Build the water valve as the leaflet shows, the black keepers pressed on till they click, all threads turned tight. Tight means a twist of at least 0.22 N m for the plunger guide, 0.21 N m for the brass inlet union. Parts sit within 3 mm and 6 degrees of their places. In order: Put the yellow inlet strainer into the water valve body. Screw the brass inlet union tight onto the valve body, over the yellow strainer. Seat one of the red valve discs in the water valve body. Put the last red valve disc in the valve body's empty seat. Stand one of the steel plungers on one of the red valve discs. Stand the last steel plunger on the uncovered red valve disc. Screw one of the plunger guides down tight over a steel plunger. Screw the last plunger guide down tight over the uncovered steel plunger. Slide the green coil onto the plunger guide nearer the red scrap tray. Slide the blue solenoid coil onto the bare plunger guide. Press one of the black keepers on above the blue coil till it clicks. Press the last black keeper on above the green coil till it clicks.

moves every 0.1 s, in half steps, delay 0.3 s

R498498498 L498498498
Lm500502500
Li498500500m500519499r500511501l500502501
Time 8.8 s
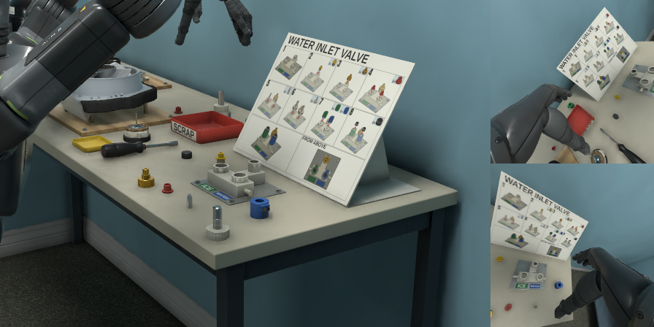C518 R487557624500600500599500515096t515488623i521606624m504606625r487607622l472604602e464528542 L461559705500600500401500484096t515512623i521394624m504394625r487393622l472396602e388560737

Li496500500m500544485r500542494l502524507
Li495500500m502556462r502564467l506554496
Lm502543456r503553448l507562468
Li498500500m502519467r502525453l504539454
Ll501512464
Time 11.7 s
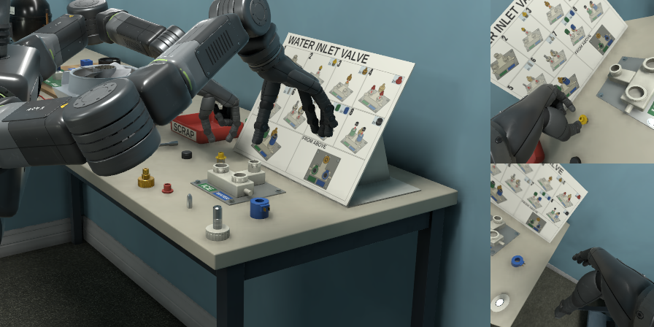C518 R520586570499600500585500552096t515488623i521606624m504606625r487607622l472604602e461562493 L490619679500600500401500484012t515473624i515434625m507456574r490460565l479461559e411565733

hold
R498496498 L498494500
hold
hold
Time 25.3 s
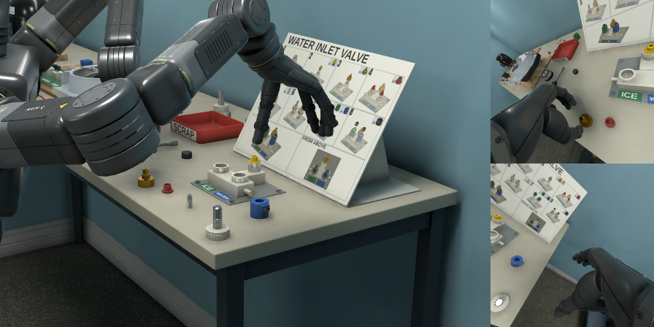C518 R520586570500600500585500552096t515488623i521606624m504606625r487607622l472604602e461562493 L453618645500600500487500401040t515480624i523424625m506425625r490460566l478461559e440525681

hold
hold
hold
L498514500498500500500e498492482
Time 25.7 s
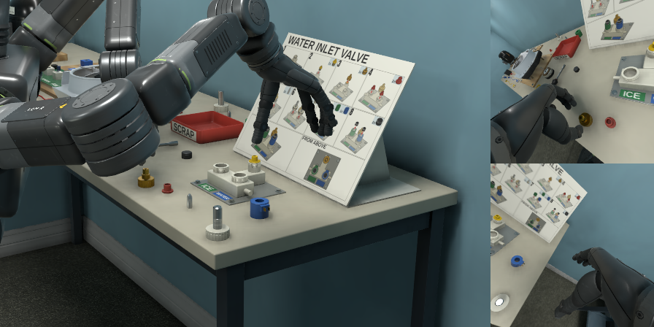C518 R520585570500600500585500552096t515488623i521606624m504606625r487607622l472604602e461562493 L453619645500600501489501401042t515482624i523425625m506424625r490460566l479461559e438522677

L496530502e495484458
L496544502e494478430
L498550500e496480412
L498544502500498498500e496488420
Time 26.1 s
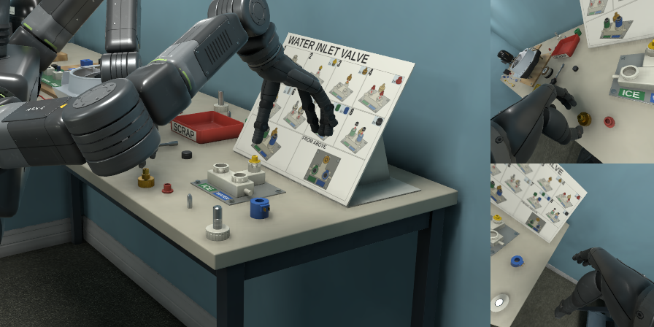C518 R520585570500600500585500552096t515488623i521606624m504606625r487607622l472604602e461562493 L453621645500600500489500401042t515482624i523425625m506424625r490460566l479461559e438521675

L498532502e497494442
L498514504e497498470
Le498498490
L498498502
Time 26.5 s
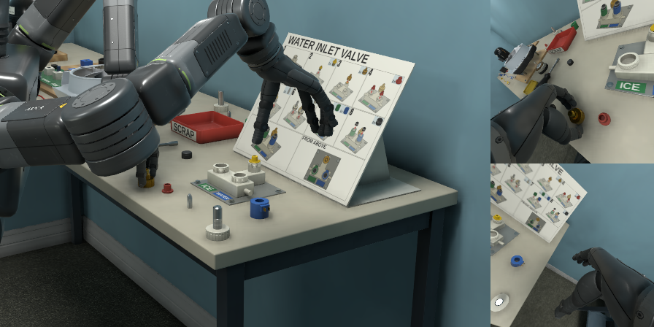C518 R520586570500600500585500552096t515488623i521606624m504606625r487607622l472604602e461562493 L453631645500600500490500401042t515482624i523425625m506424625r490460566l479461559e437517659

hold
Lt500497500i500502500m500502500
Lt500495500i500505500m500504500
Lm500504500
Lt500496500i500505500m500504500
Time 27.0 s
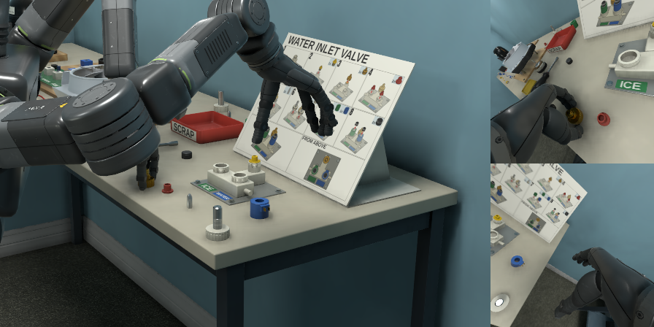C518 R520585570500600500585500552096t515488623i521606624m504606625r487607622l472604602e461562493 L453632645500600500490500401042t515482624i523425625m506424625r490460566l479461559e436517655

Lt500497500i500505500m500504500
Lt500497500i500505500m500504500
Lt500497500i500505500m500504500
Lt500501500i500499500m500504500
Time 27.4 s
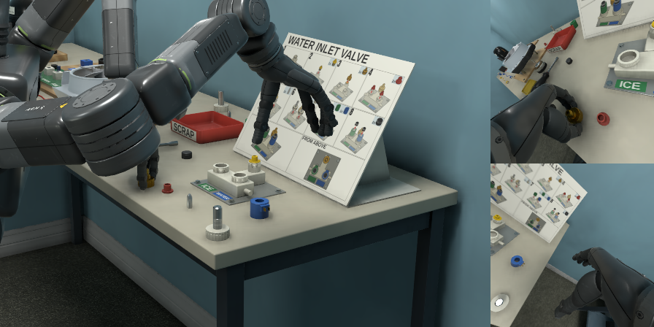C518 R520585570500600500585500552096t515488623i521606624m504606625r487607622l472604602e461562493 L453632645500600500490500401034t515478624i523429625m506428625r490460566l479461559e436517656

Li500499500m500505500
Lt500496499i500503499m500501499
Lt501487497i500508498m500503498r500500498l500500498
Lt501485497m500503498r500500497
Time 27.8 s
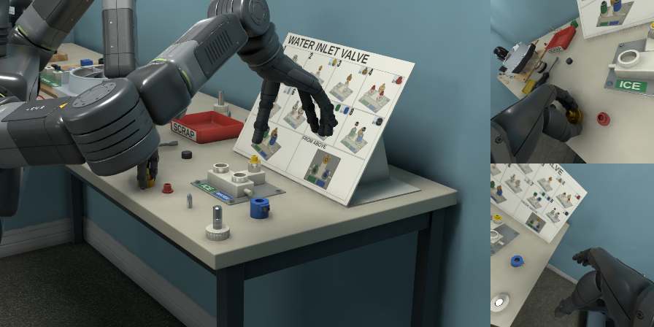C518 R520585570500600500585500552096t515488623i521606624m504606625r487607622l472604602e461562493 L453632645500600500490500401029t515477624i523433626m506433625r490460566l479461559e436517656

L498496502t501488498i499506499l501500497
L500486502t501487498i499507499m500505499r500500497e498500522
L506470502t502486497i498508498m500506498r500500497l501499497e501502548
L530450503i499509498e506510578
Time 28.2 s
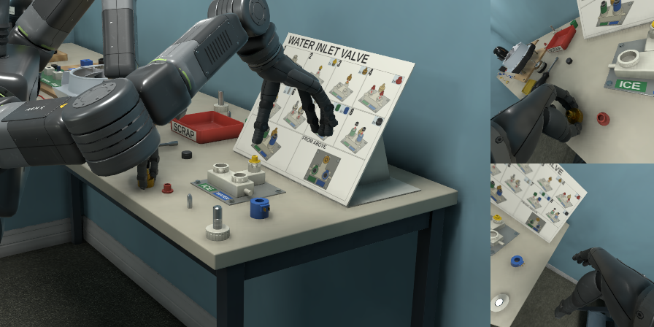C518 R520585570500600500585500552096t515488623i521606624m504606625r487607622l472604602e461562493 L453632645500600500490500401026t515475624i524434625m506433625r490460564l479461558e436517656

L560436505t502484496i498511497m500508497r500500497l500500498e512522594
L588436506t502482495m500509497r500500497l500500498e526546593
L610442508t502480494i498512496l500500498e534554569
R498498500 L622450507500502500500t503478493i498513496m499510496r500499497l500499498e535550539
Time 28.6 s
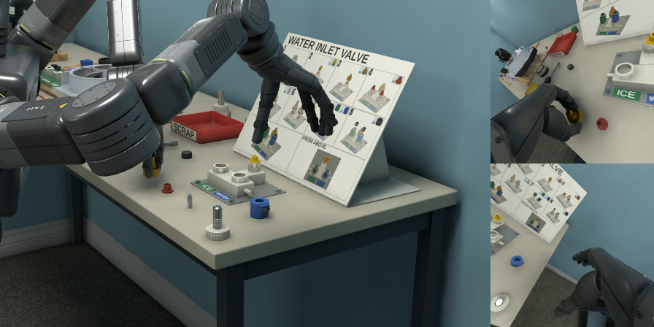C518 R520585570500600500585500552096t515488623i521606624m504606625r487607622l472604602e461562493 L456626645500600500490500401026t515475624i524434626m506433625r490460561l479460555e437518665

L626458507m499510497l500499498e536546515
L626470507
L622484507r500499499l500499499
L600504506
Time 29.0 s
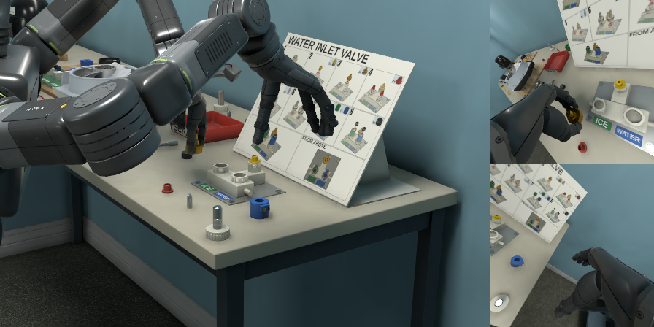C518 R520585570500600500585500552096t515488623i521606624m504606625r487607622l472604602e461562493 L481613646499600499489499401025t515474624i524435626m506434625r490460558l479460552e442527680

L570520502
L538526501r499498499
L516524502
L502514502
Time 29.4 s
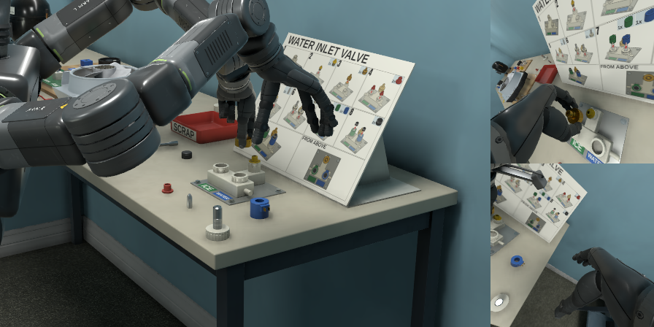C518 R520585570500600500585500552096t515488623i521606624m504606625r487607622l472604602e461562493 L502611647499600499489499401025t515474624i524435626m506434625r490459557l478459551e450536677

Le506510502
L498498500
hold
L498500500
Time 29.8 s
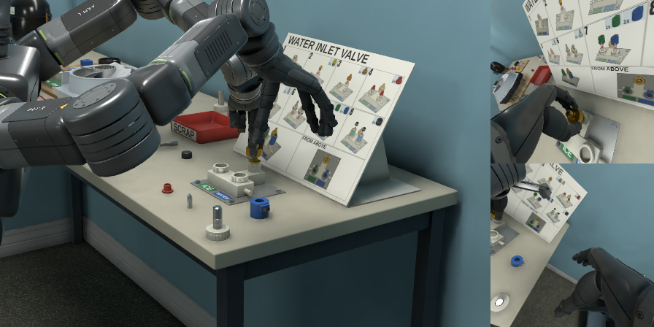C518 R520585570500600500585500552096t515488623i521606624m504606625r487607622l472604602e461562493 L508616647500600500489500401025t515474624i524435626m506434625r490457556l478458551e454540675

L498512502
L498524502e514526504
L498522502e514528506
L498514502e510522506
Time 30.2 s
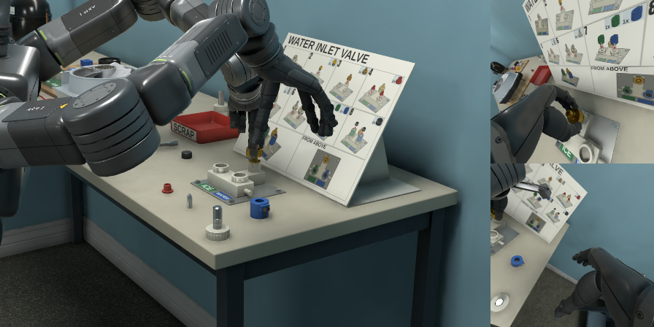C518 R520585570500600500585500552096t515488623i521606624m504606625r487607622l472604602e461562493 L508616647500600500489500401025t515474624i524435626m506434625r490457556l478458551e454541676

L496510502500500500500e506514504
L496512502
hold
hold
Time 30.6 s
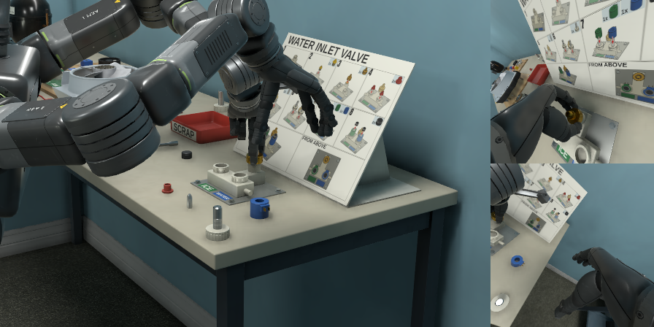C518 R520585570500600500585500552096t515488623i521606624m504606625r487607622l472604602e461562493 L508620647500600500489500401025t515475624i524435625m506435625r490457556l478458551e456545677

hold
L498502502
L498494502
hold
hold
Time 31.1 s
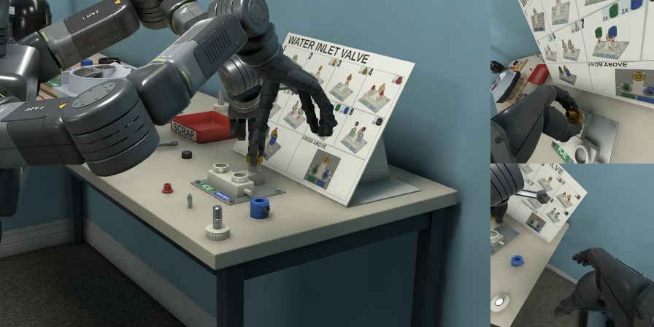C518 R520585570500600500585500552096t515488623i521606624m504606625r487607622l472604602e461562493 L508620647501600500489500401025t515475624i524435625m506435624r490457556l478458551e456546677

L496498500
L496500500
L496504500
L496506502
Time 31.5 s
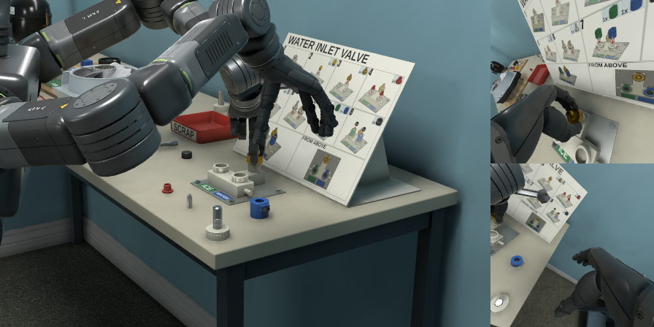C518 R520586570500600500585500552096t515488623i521606624m504606625r487607622l472604602e461562493 L508620647500600500489500401025t515475624i524435625m506435625r490457556l478458551e456545677

L498508502
L498506500
L498504500t501478494
hold
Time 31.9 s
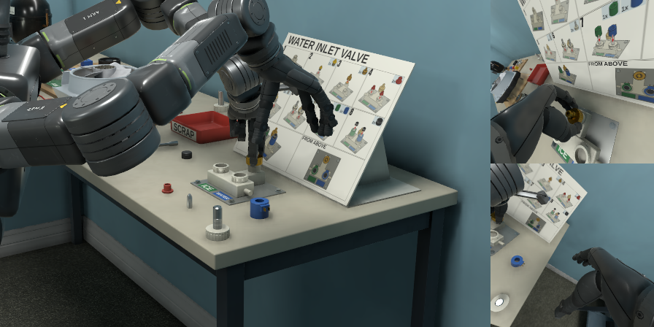C518 R520585570500600500585500552096t515488623i521606624m504606625r487607622l472604602e461562493 L508621647500600500489500401025t515475624i524435625m506435625r490457556l478458551e456546677

hold
L498504500500510502500t502479495m500508497
L496504500500522500500
L496504500498536500500t502481495i498511497
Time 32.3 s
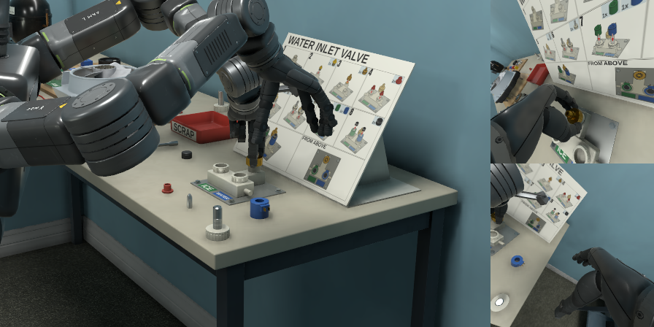C518 R520585570500600500585500552096t515488623i521606624m504606625r487607622l472604602e461562493 L508621647500600500489500401025t515475624i524435625m506434625r490457556l478458551e456546677

L496504500498550500500e491510540
L496504500498574502500
L496504500498596500500t501482495m500508497
L494504500500608500500
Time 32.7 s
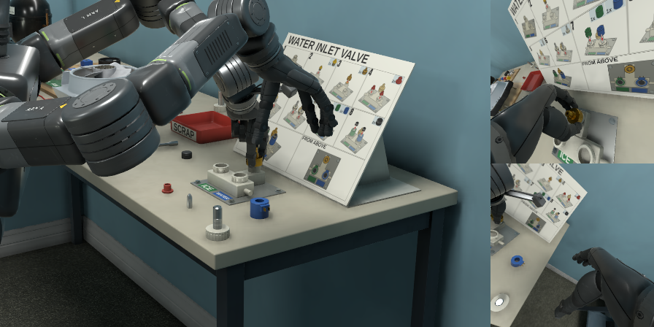C518 R520585570500600500585500552096t515488623i521606624m504606625r487607622l472604602e461562493 L508621647500600500475500403025t515474624i524435625m506434625r490457556l478458551e455545680

L494504500500610500500e452510587
L496504502500610500500
L496504502498610500500e446524583
L496504502498602500500
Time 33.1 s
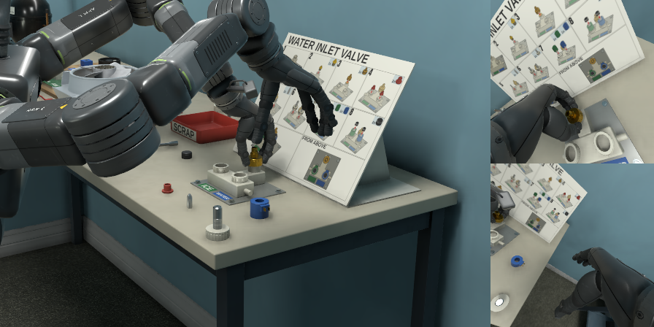C518 R520585570500600500585500552096t515488623i521606624m504606625r487607622l472604602e461562493 L508621647500600500417500444025t515474624i523434626m506434625r490457556l478458551e449547695

L496504504500594500500
L496504504500584500500
L498504504498576500500
L498504504498574500500
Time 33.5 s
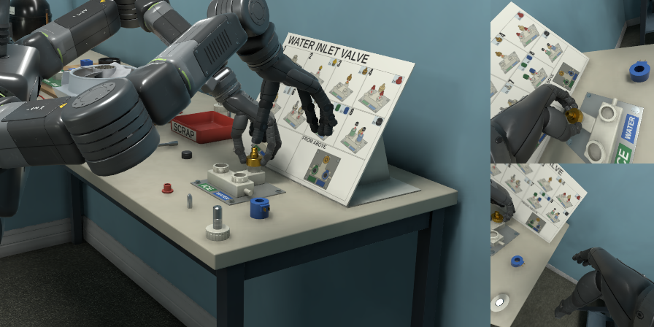C518 R520585570500600500585500552096t515488623i521606624m504606625r487607622l472604602e461562493 L508621647499600500401499516025t515474624i523434626m506434625r490457556l478458551e439550711

L498504504500576500500
L498504504500580500500
L498504504500584500500
L500504504498592500500
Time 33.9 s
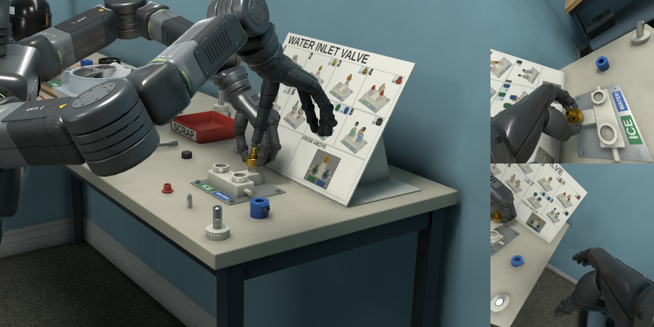C518 R520585570500600500585500552096t515488623i521606624m504606625r487607622l472604602e461562493 L508621647499600500425499566025t515474624i523434626m506434625r490457556l478458551e436558718

L500504506500600500500e553544457
L500504504500606500500
L502504504500608500500e568522420
L502504504498610500500
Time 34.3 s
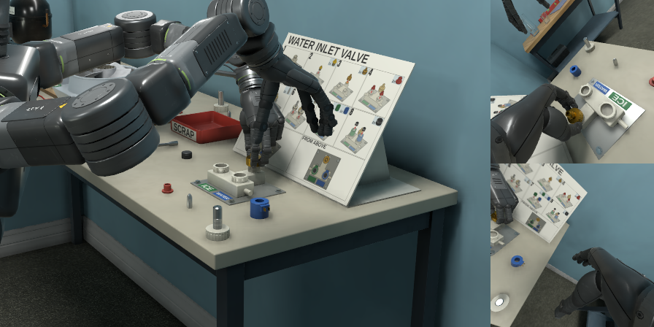C518 R520585570500600500585500552096t515488623i521606624m504606625r487607622l472604602e461562493 L508621647500600500478500598025t516474624i523434626m506434625r490457556l478458551e441570716

L502502504500608500500t499483496m500507498e564506397
L502502502500604500500
L502502502502590500500
L500504502502576500500e528490425
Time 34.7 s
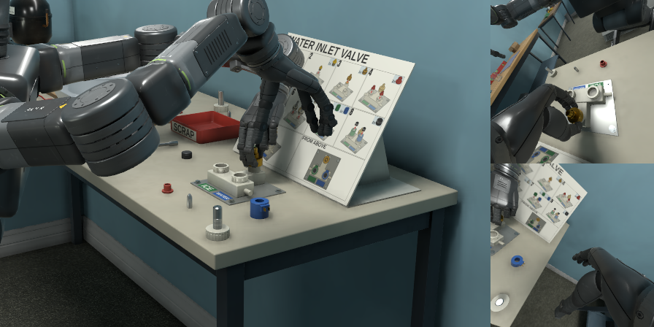C518 R520585570500600500585500552096t515488623i521606624m504606625r487607622l472604602e461562493 L508621647500600499553500585025t516474624i523433626m506434625r490457556l478458551e454575701

L500504500500572500500e520462428
L500502500500574500500t498485495i499514496e512446428
L498502500500574498500e507442434
L498502500500564498500e505458448
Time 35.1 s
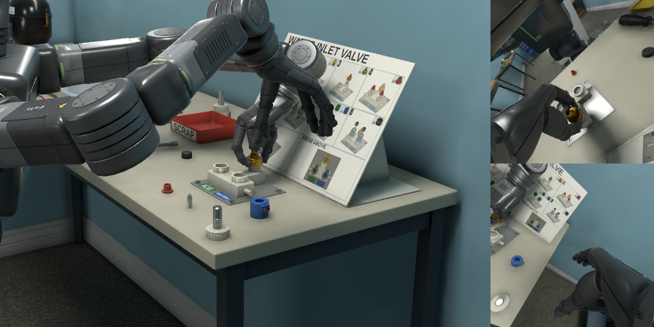C518 R520585570500600500585500552096t515488623i521606624m504606625r487607622l472604602e461562493 L508621647500600500590500544025t516473624i523433626m506433625r490457556l478458551e462574683

L498502500500536500500
hold
hold
hold
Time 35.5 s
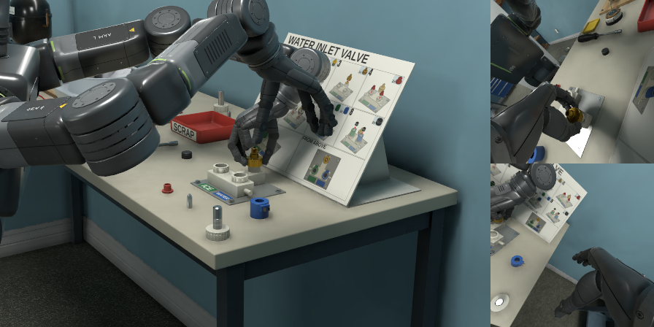C518 R520585570500600500585500552096t515488623i521606624m504606625r487607622l472604602e461562493 L508621647500600500600500492025t514474624i525434626m506434625r490457556l478458551e464563671

Lt500490498i498507498m500505498
L500500500500494498500t500498500i500501500m500501500
L500496500500478498500t500501500i500499500m500499500
L500490500500458500500t500501500i500499500m500499500
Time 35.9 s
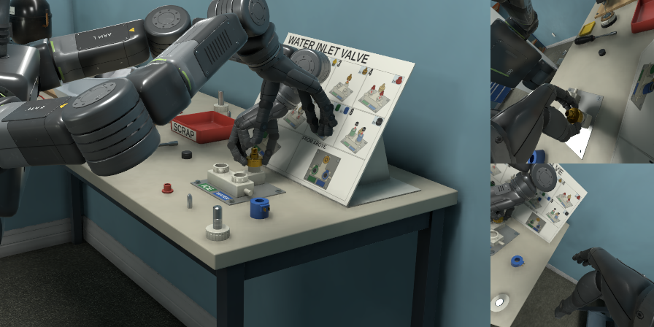C518 R520585570500600500585500552096t515488623i521606624m504606625r487607622l472604602e461562493 L508621647499600500600501490025t514474624i525434626m506434625r490457556l478458551e464563670

L502484502500426500500t500502500i500498500m500498500
L500480504500400500500t500503500i500498500m500498500e484506572
L498484506500388500500t501506500i499494499m500494499r500501502l500501502e470502599
L496492506500384500500t501504500i499494499r500501504l500501503e455508617
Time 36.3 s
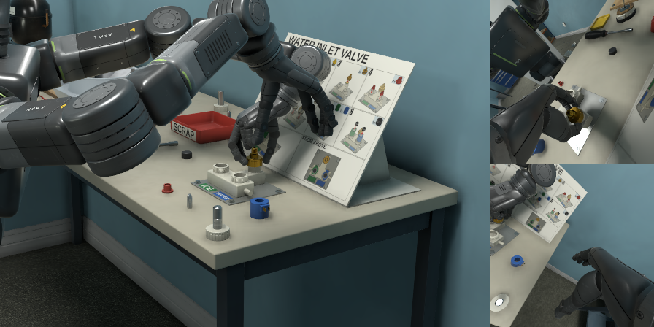C518 R520585570500600500585500552096t515488623i521606624m504606625r487607622l472604602e461562493 L508620647499600500599500512029t514476624i525431626m506431626r490457556l478458551e464563671

L496496504500384498500i499496499r501503505l501503504e445514621
L496496502500384498500m500499500r500501506l501501505
L496496502498382498500i500501500r500500504e426480598
L494496502498384498500r500500504l500500503
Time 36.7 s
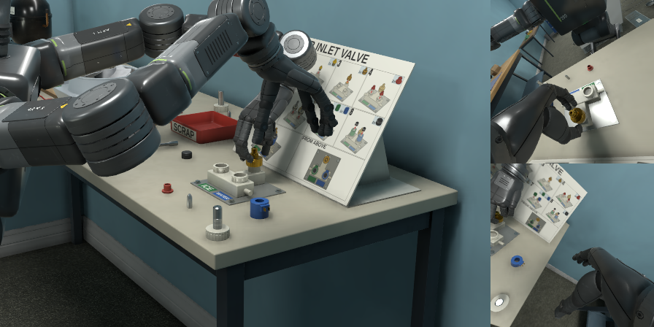C518 R520585570500600500585500552096t515488623i521606624m504606625r487607622l472604602e460562493 L509618648499600501568500573039t514480624i524426625m506426625r490458558l478459552e458564690

L494496500498394498500r500500502e433450549
L496498498500400498500r500500502l500500502
L496498498500412498500r500500502
L496500498498424500500e476450495
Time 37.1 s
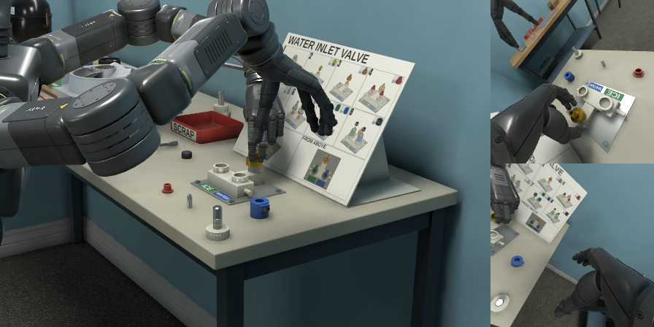C518 R520585570500600500585500552096t515488623i521606624m504606625r487607622l472604602e461562493 L508618648499600501481499598040t515481624i524426625m506425625r490459564l478461558e444561711

L498496498498434500500e484464492
L498498500500436500500e494474488
L498496500500436500500e500478486
L498498498500438500500e510498490
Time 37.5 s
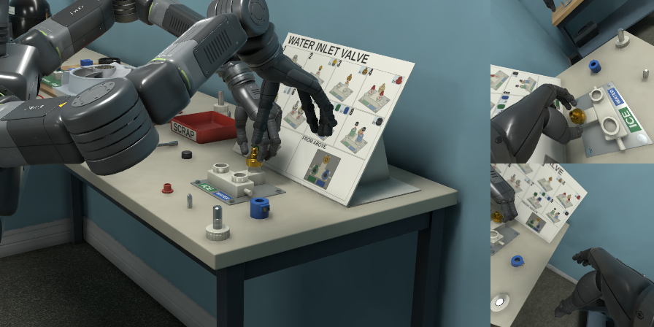C518 R520586570500600500585500552096t515488623i521606624m504606625r487607622l472604602e460562493 L508618648500600500428500570040t515481624i524426625m506425625r490459566l478460559e435548713

L498496498500434500500e516500486
L498498500500430500500
L498498500502420500500
L498498498502408500500e538466429
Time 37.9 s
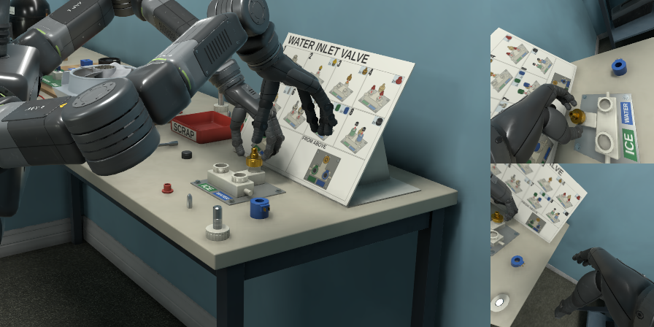C518 R520585570500600500585500552096t515488623i521606624m504606625r487607622l472604602e461562493 L508618647499600500405499531040t515481624i524426625m506425625r490459566l478460559e434544711

L498498496500396500500
L500496498500388500500e550478401
L500498500502384500500
L500498498502384500500e556524417
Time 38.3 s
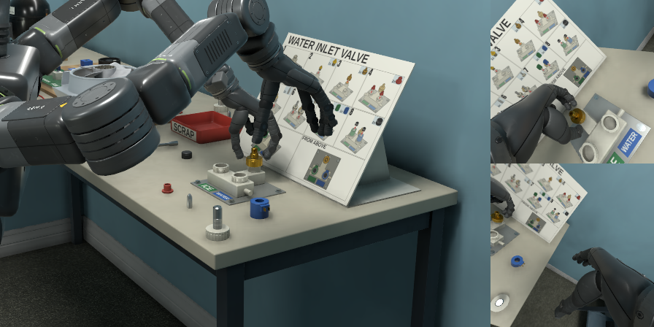C518 R520585570500600500585500552096t515488623i521606624m504606625r487607622l472604602e461562493 L508618647499600500404499471040t515481624i524426625m506425625r490459566l478460559e440540702

L500498498500384500500e559558443
L498500500500384502500
L498506504500386502500e541544435
L498510502500386500500
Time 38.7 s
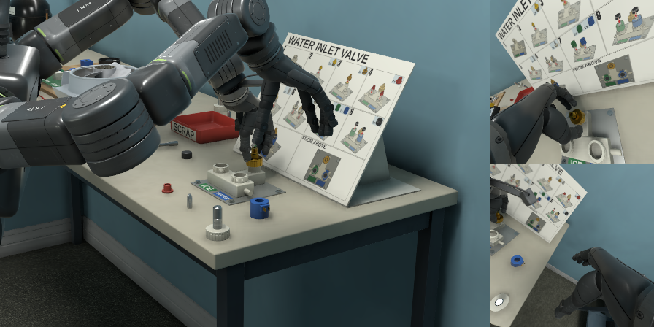C518 R520585570500600500585500552096t515488623i521606624m504606625r487607622l472604602e461562493 L508617647500600500457500409040t515481624i524426625m506425625r490459566l478460559e450539683

L496514502500410500500e527540457
L496516502500448500500
L498510504500480500500
L496506504500494500500
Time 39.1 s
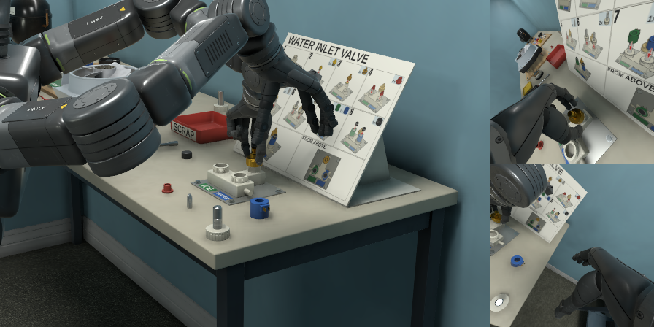C518 R520585570500600500585500552096t515488623i521606624m504606625r487607622l472604602e461562493 L508619647500600500538500407040t515481624i524426625m506425625r490459566l478460559e459549672

L498500502
hold
hold
Lt500496500i500504500m500504500
